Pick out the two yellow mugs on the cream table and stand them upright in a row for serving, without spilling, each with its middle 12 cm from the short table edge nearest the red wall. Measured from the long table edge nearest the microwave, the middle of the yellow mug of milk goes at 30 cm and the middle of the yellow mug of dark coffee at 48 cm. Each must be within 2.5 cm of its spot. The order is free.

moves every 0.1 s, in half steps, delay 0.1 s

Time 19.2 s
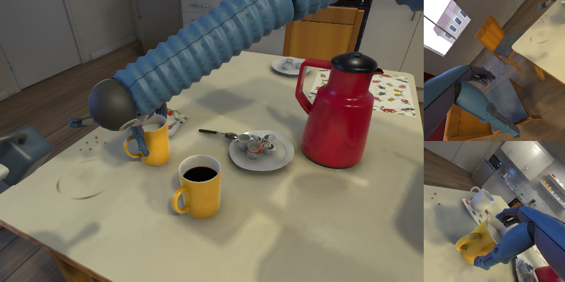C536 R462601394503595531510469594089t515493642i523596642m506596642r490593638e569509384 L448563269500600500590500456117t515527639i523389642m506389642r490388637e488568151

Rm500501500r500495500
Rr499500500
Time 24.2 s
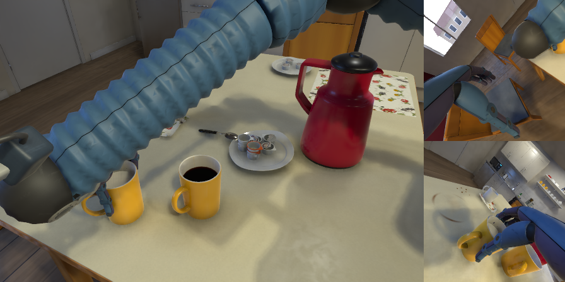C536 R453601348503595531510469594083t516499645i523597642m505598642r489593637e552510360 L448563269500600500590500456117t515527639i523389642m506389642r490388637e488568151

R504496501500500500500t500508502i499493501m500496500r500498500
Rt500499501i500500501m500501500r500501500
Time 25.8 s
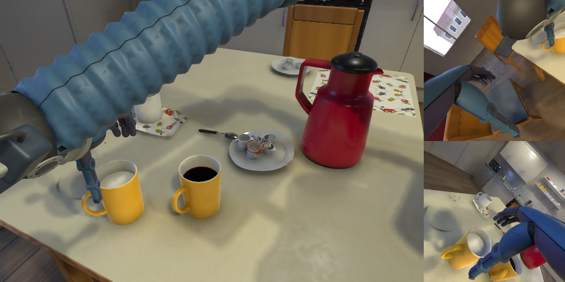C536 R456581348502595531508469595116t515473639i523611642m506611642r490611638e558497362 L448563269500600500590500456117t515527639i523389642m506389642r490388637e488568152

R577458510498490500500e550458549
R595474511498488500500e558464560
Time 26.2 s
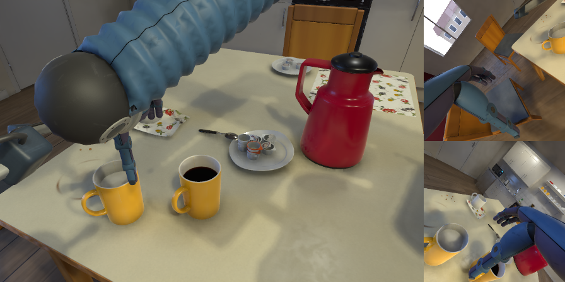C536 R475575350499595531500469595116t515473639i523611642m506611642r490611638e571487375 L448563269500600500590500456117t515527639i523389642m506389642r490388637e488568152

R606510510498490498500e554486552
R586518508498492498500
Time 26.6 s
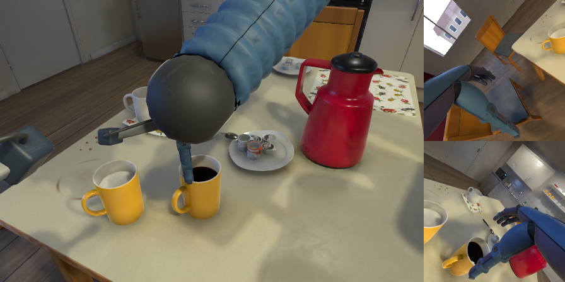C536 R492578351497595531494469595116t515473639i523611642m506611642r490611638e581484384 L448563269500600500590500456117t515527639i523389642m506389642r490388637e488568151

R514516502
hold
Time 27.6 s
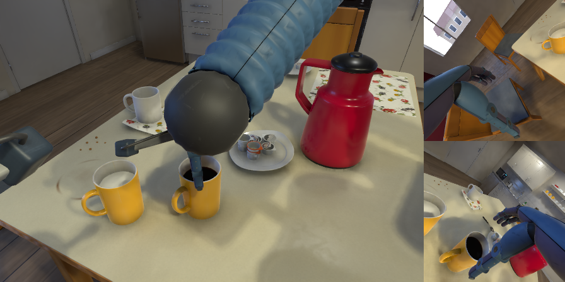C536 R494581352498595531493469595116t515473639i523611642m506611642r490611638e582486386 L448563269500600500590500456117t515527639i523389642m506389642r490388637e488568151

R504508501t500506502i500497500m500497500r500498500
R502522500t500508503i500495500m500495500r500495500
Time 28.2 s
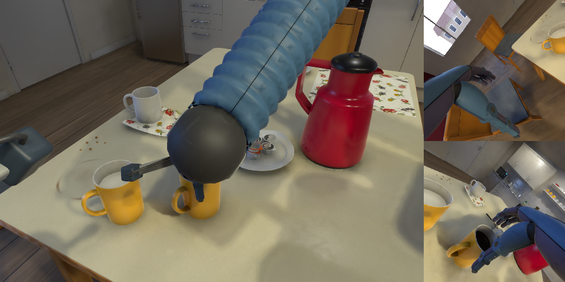C536 R494595351498595531494469595104t515485642i523603642m506604642r490605638e577493385 L448563269500600500590500456117t515527639i523389642m506389642r490388637e488568151

R502540500500500502500t500510500i500495500m500495500r500495500e482530498
R504524499t500507499i500495500m500495500r500495500e488520498
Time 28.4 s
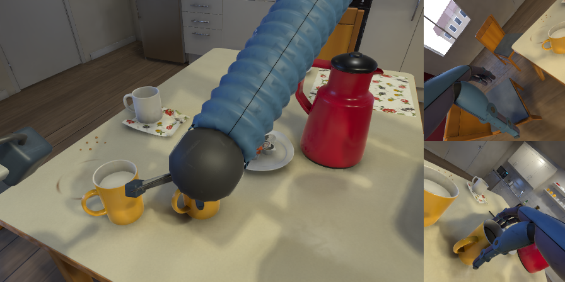C536 R494600351498595531494469595095t515491644i523600642m506601642r490602638e575496385 L448563269500600500590500456117t515527639i523389642m506389642r490388637e488568152

R504508501t500503497i500495500m500495500r500495500
Rt500498498i500495500m501495500r500495500
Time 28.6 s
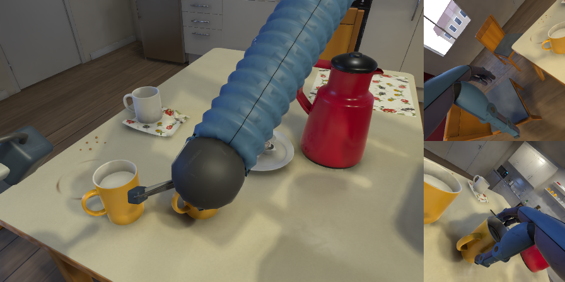C536 R494602351498595531494469595088t515495642i523598642m505598642r490598638e575497385 L448563269500600500590500456117t515527639i523389642m506389642r490388637e488568152

Rt500498499i501500500m501495500r500495500
Rt500498500i500501500m501500500r500495500
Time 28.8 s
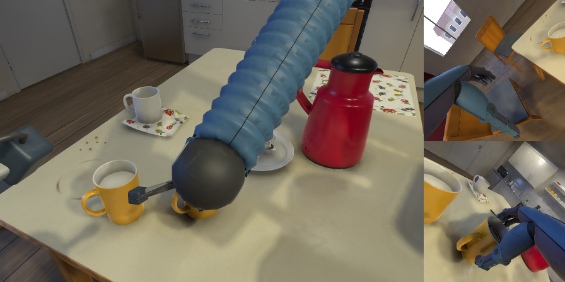C536 R494602352498595531494469595088t515493642i523596642m506596642r490595638e575497385 L448563269500600500590500456117t515527639i523389642m506389642r490388637e488568152

Rt500505504i500495500m500498499
Rt500518502i499486500m500494499
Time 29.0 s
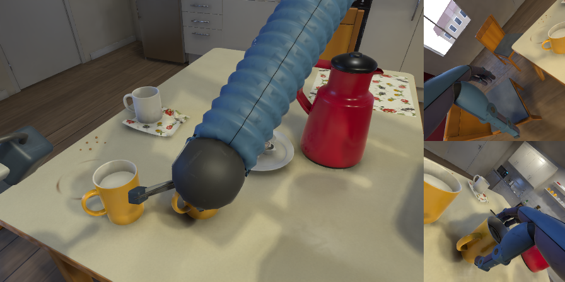C536 R494602351498595531494469595089t515493643i523597642m506597642r490593638e575497385 L448563269500600500590500456117t515527639i523389642m506389642r490388637e488568151

Rt501532500i499479499m500489499
Rt501532497i499480499m500490500
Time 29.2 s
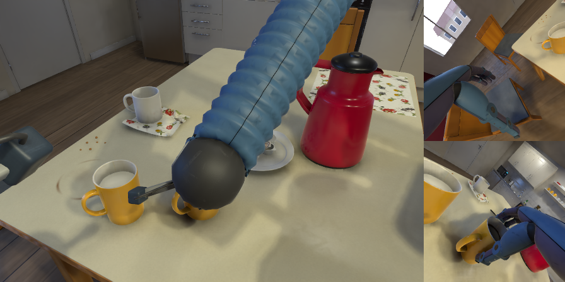C536 R494602351498595531494469595079t515500644i523593642m506594642r490592638e575497385 L448563269500600500590500456117t515527639i523389642m506389642r490388637e488568151

Rt501531500i499479498m500489499r500498500
R502496500t501532504i498478498
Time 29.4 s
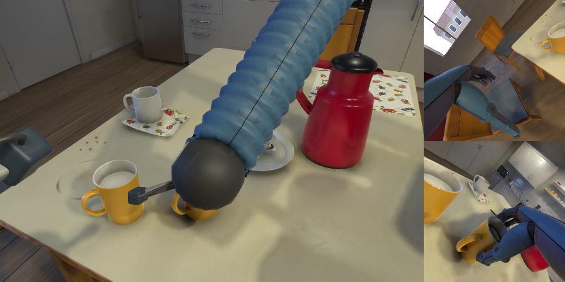C536 R494601351498595531494469595078t514500646i524592642m506594642r490592638e575497385 L448563269500600500590500456117t515527639i523389642m506389642r490388637e488568151

Rt503534501m500489499r500497500
Rm500486498r500495500
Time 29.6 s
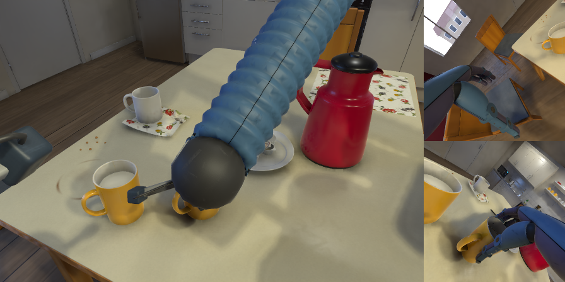C536 R494601351498595530494470595080t514500646i524594642m506596642r490592638e575497385 L448563269500600500590500456117t515527639i523389642m506389642r490388637e488568151

Rt503533501i498475498m500485498
hold
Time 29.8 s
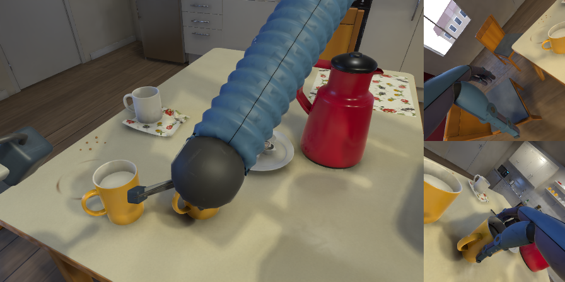C536 R494601351498595530494470595083t514497644i524595642m506596642r489592638e575497385 L448563269500600500590500456117t515527639i523389642m506389642r490388637e488568152

hold
R502488502
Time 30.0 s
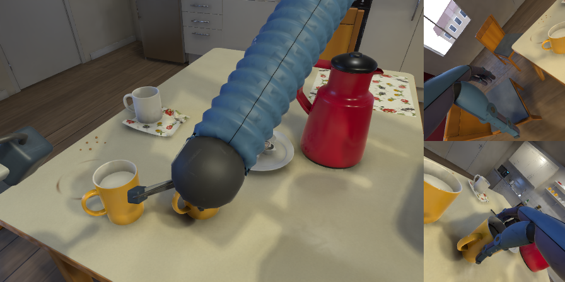C536 R494601351498595530494470595084t514497644i524595642m506596642r489592638e575497385 L448563269500600500590500456117t515527639i523389642m506389642r490388637e488568152

R502476500
R501458492
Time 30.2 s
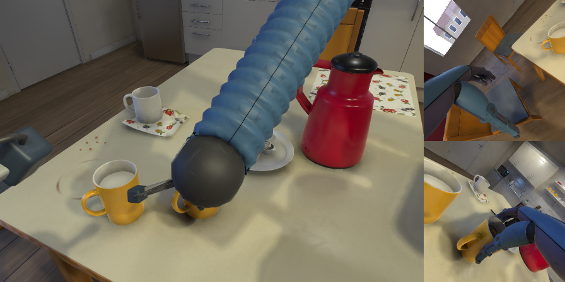C536 R494600351498595530494470595084t515497644i524595642m506596643r489592638e575496386 L448563269500600500590500456117t515527639i523389642m506389642r490388637e488568152

R503446480
R501446460e489478476
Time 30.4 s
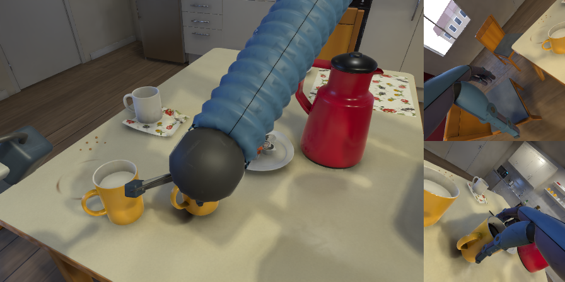C536 R494595350498595531494469595083t515497644i524595642m506596643r489592638e576494385 L448563269500600500590500456117t515527639i523389642m506389642r490388637e488568151

R500460443e477482465
R498480427e462496454
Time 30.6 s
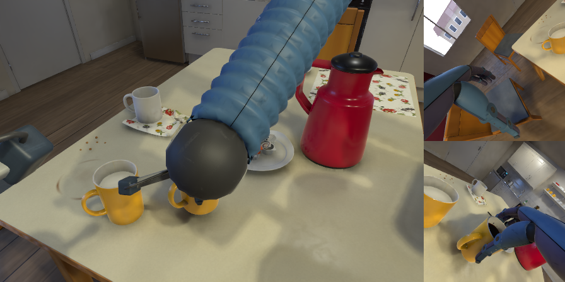C536 R494591343498595531494469595083t515497644i524595642m506596643r489592638e574491381 L448563269500600500590500456117t515527639i523389642m506389642r490388637e488568151

R499498421e454510451
R501514434e457522460
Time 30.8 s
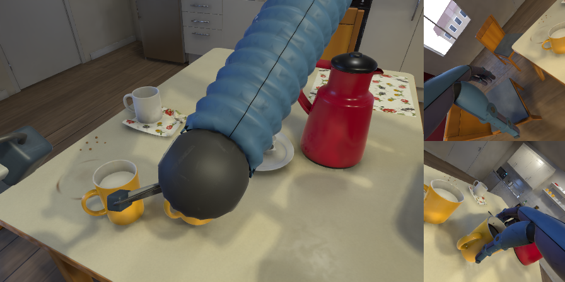C536 R493591335498595531494469595083t515497644i524595642m506596643r489592638e570491376 L448563269500600500590500456117t515527639i523389642m506389642r490388637e488568151

R500522454502500500500e464526469
R503524476e473524478
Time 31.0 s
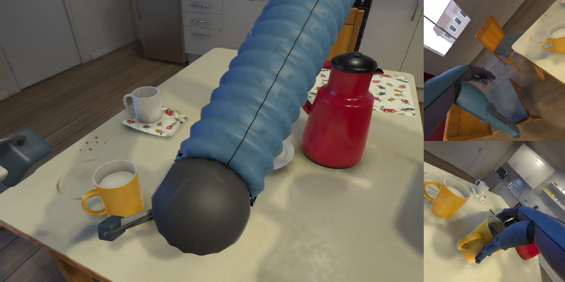C536 R493594329498595531494468595083t515497644i524595642m506596643r489592638e566494373 L448563269500600500590500456117t515527639i523389642m506389642r490388637e488568152

R503518492e483520490
R502504498e491512495
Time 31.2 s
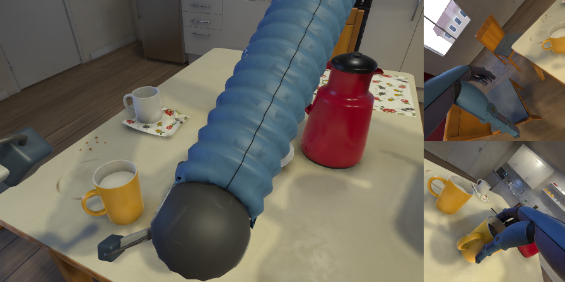C536 R493597329498595532494468595083t515497644i524595642m506596643r489592638e565495372 L448563269500600500590500456117t515527639i523389642m506389642r490388637e488568152

Re493508495
hold
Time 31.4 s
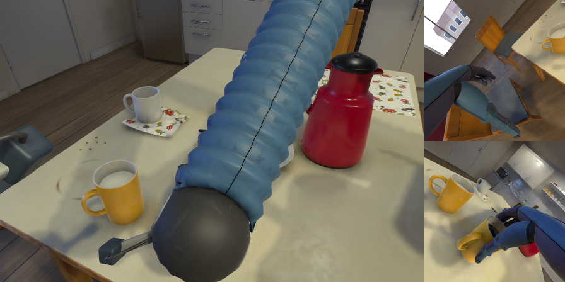C536 R493598328498595532494468595083t515497644i524595642m506596643r489592638e564496372 L448563269500600500590500456117t515527639i523389642m506389642r490388637e488568152

hold
hold
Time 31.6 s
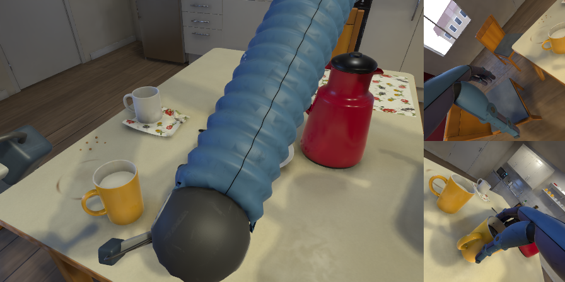C536 R493598328498595532494468595083t515497644i524595642m506596643r489592638e564496372 L448563269500600500590500456117t515527639i523389642m506389642r490388637e488568151

R504500501
R504504501
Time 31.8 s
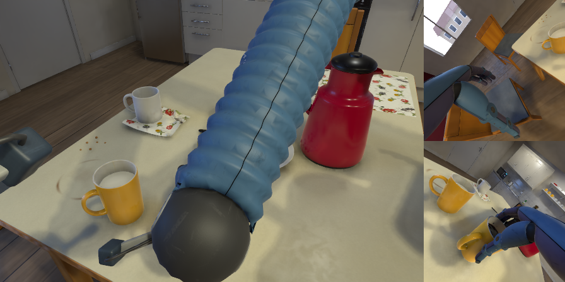C536 R493598328498595532494468595083t515497644i524595642m506596643r489592638e564496372 L448563269500600500590500456117t515527639i523389642m506389642r490388637e488568151

R502508500498500500500
R502510498
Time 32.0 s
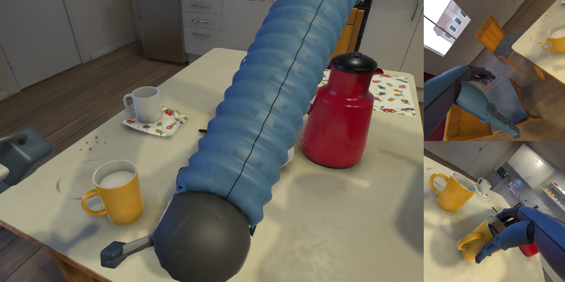C536 R493600328498595531494469595083t515497644i524595642m506596643r489592638e564497372 L448563269500600500590500456117t515527639i523389642m506389642r490388637e488568152

R502508498
R502504498
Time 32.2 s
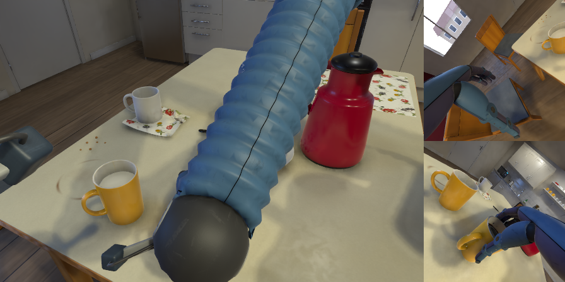C536 R493601328498595531494469595083t515498644i524595642m506596643r489592638e563498372 L448563269500600500590500456117t515527639i523389642m506389642r490388637e488568152

hold
hold
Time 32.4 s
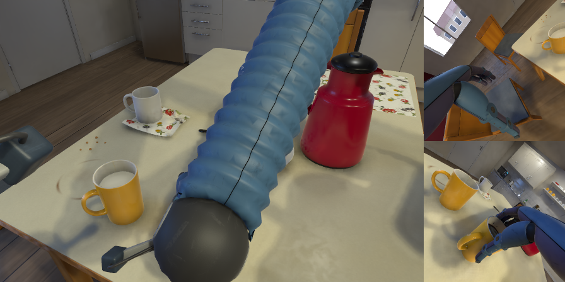C536 R493601328498595531494469595083t515498644i524596642m506597642r489593638e563498372 L448563269500600500590500456117t515527639i523389642m506389642r490388637e488568152

hold
R504500501t501518503i498486500m500492499r501497500
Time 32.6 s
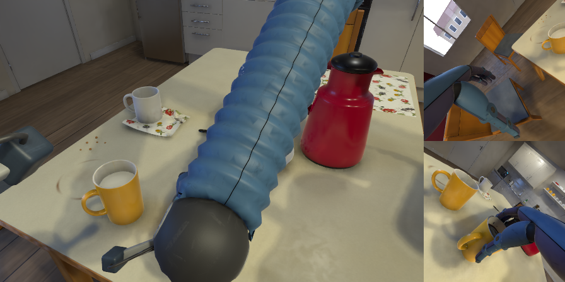C536 R493601328498595531494469595083t515498644i524596642m506597642r489593638e563499372 L448563269500600500590500456117t515527639i523389642m506389642r490388637e488568152

Rt500499500i500499500m500499500r500499500
R502498500t500498501i500501500m500501500r500501500
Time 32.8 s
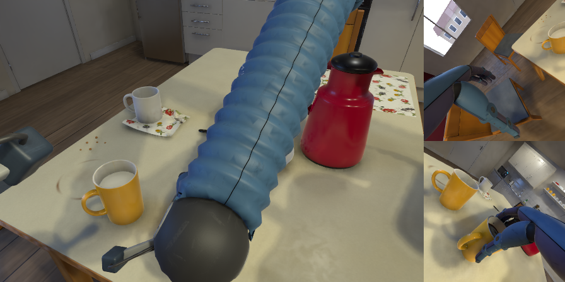C536 R493601328498595531494469595085t515497644i523597642m506597642r489593638e563499372 L448563269500600500590500456117t515527639i523389642m506389642r490388637e488568152

hold
Rt500503499m500501500r500501500
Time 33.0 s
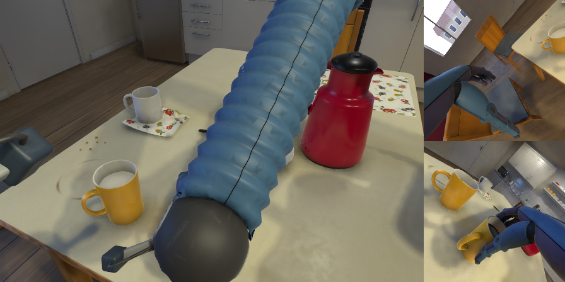C536 R493602328498595531494469595087t515496645i524598642m506599642r489594638e563499372 L448563269500600500590500456117t515527639i523389642m506389642r490388637e488568152

Rt500499498i500501500m500501500r500501500
R504496501t500495498i500504500m500505500r500505500
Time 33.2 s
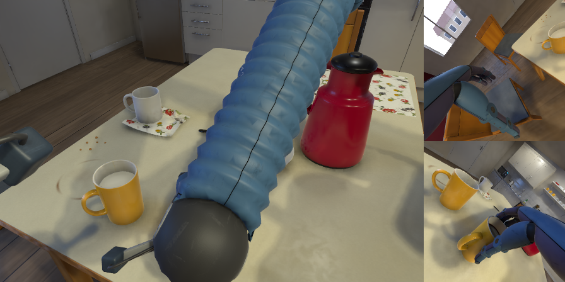C536 R493602328498595531494469595090t515494643i524598642m506599642r489595638e563499372 L448563269500600500590500456117t515527639i523389642m506389642r490388637e488568152

Rt500488499i499509500m500509500r500511500
Rt500480496i499513500m500511500r500514500
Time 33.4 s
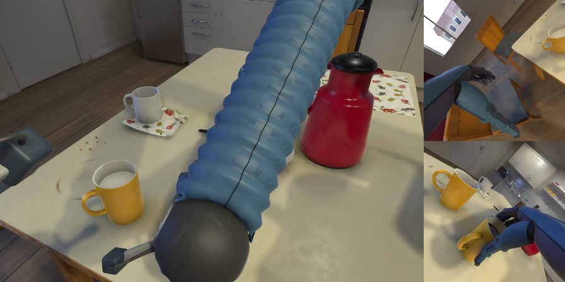C536 R493602328498595531494469595097t515491643i524602642m506604643r489600638e563499372 L448563269500600500590500456117t515527639i523389642m506389642r490388637e488568152

Rt500480495i499509500r500512499
Rt500489496
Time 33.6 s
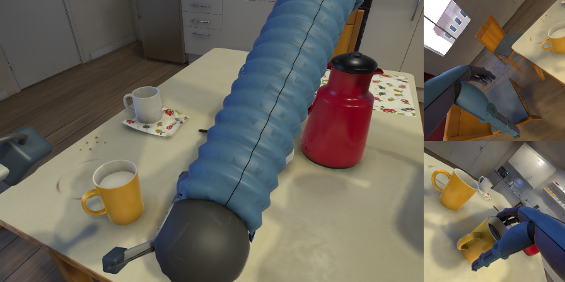C536 R493602328498595531494469595116t515476640i523611642m506610643r489609638e563499372 L448563269500600500590500456117t515527639i523389642m506389642r490388637e488568152

R504496503
Ri500499500
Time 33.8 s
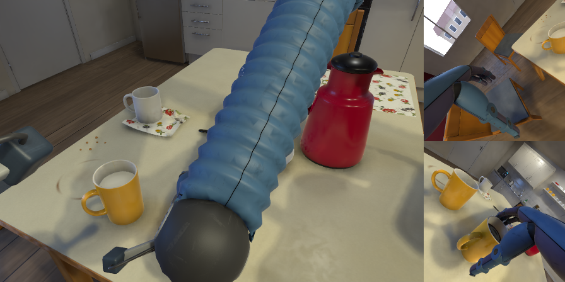C536 R493602328498595531494469595116t515474639i523612642m506611643r489611637e563499372 L448563269500600500590500456117t515527639i523389642m506389642r490388637e488568152

hold
hold
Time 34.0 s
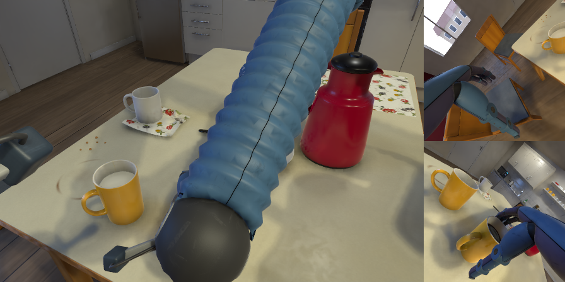C536 R493602328498595531494469595116t515473639i523611642m506611643r489611637e563499373 L448563269500600500590500456117t515527639i523389642m506389642r490388637e488568152

R502486500e499492494
R502470500
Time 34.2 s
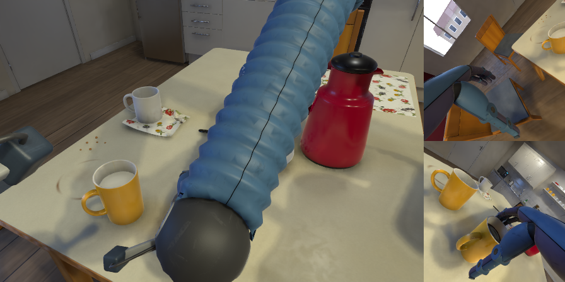C536 R493601328498595531494469595116t515473639i523611642m506611643r489611637e564498372 L448563269500600500590500456117t515527639i523389642m506389642r490388637e488568152

R502444500
R504424503e518458498
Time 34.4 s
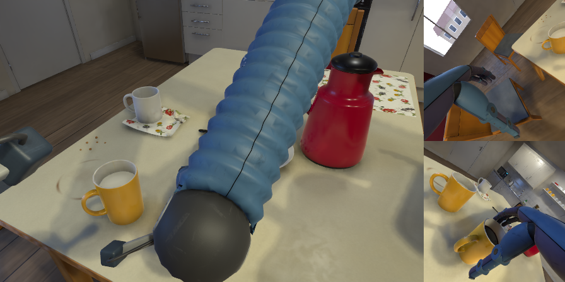C536 R493596328498595531494469595116t515473639i523611642m506611643r489611637e565494372 L448563269500600500590500456117t515527639i523389642m506389642r490388637e488568152

R505408507e529420482
R507400511e535416482
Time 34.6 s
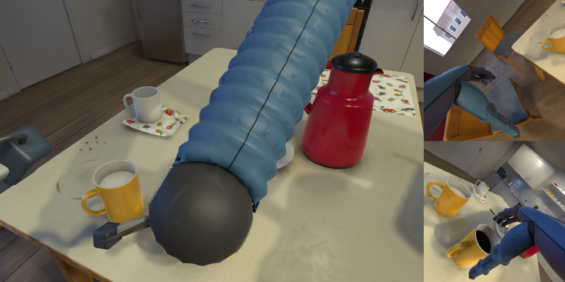C536 R493586329498595531494469595116t515473639i523611642m506611643r489611637e569486371 L448563269500600500590500456117t515527639i523389642m506389642r490388637e488568152

R515406524e543440508
R522418543e551456527
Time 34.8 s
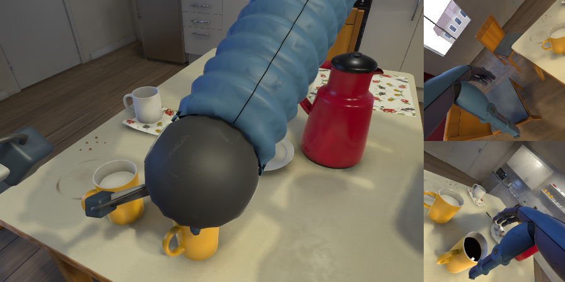C536 R494576331498595531494469595116t515473639i523611642m506611643r489611637e574478371 L448563268500600500590500456117t515527639i523389642m506389642r490388637e488568152

R528440558
R530458561
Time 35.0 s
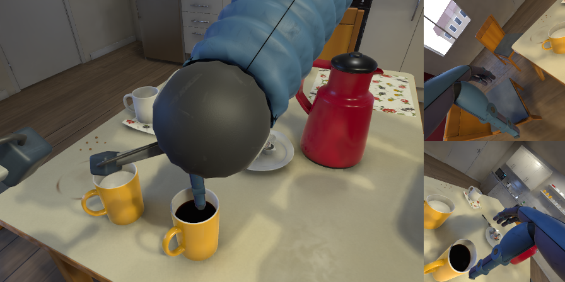C536 R497569337498595531494469595116t515473639i523611642m506611643r489611637e580474376 L448563269500600500590500456117t515527639i523389642m506389642r490388637e488568152

R526474548
R516484530
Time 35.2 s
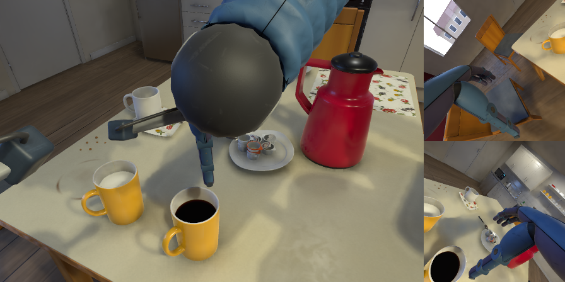C536 R500567342498595531494469595116t515473639i523611642m506611643r489611637e585473380 L448563269500600500590500456117t515527639i523389642m506389642r490388637e488568152

R508492513
hold
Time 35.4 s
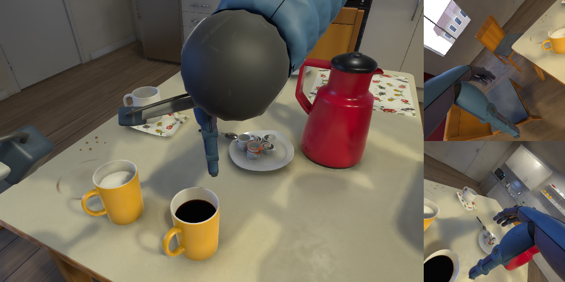C536 R501566344498595531494469595116t515473639i523611642m506611643r489611637e587473381 L448563269500600500590500456117t515527639i523389642m506389642r490388637e488568151

hold
hold
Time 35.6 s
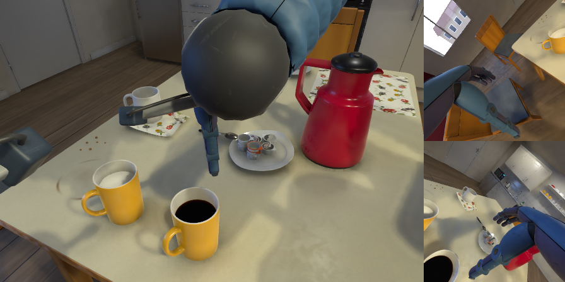C536 R501566344498595531494469595116t515473639i523611642m506611643r489611637e587473381 L448563269500600500590500456117t515527639i523389642m506389642r490388637e488568151

hold
hold
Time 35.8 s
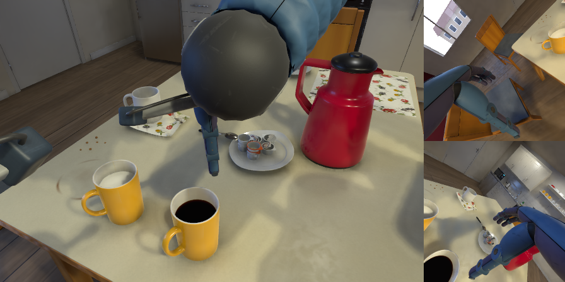C536 R501566344498595531494469595116t515473639i523611642m506611643r489611637e587473381 L448563269500600500590500456117t515527639i523389642m506389642r490388637e488568152

hold
hold
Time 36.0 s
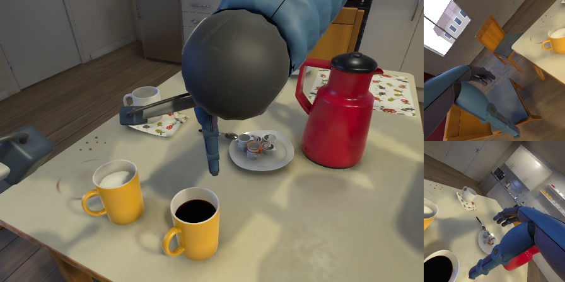C536 R501566344498595531494469595116t515473639i523611642m506611643r489611637e587473381 L448563269500600500590500456117t515527639i523389642m506389642r490388637e488568152

hold
hold
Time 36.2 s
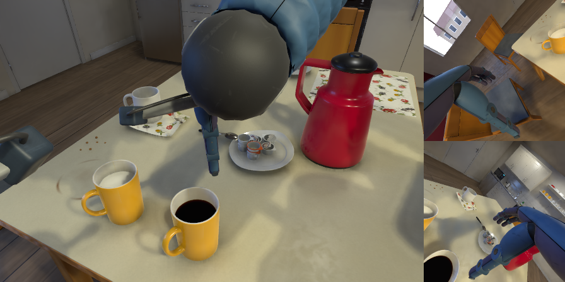C536 R501566344498595531494469595116t515473639i523611642m506611643r489611637e587473381 L448563269500600500590500456117t515527639i523389642m506389642r490388637e488568152

hold
hold
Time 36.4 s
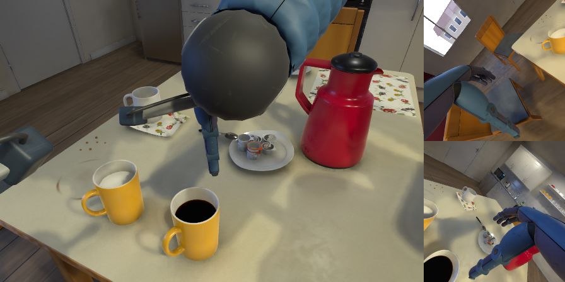C536 R501566344498595531494469595116t515473639i523611642m506611643r489611637e587473381 L448563269500600500590500456117t515527639i523389642m506389642r490388637e488568152

hold
hold
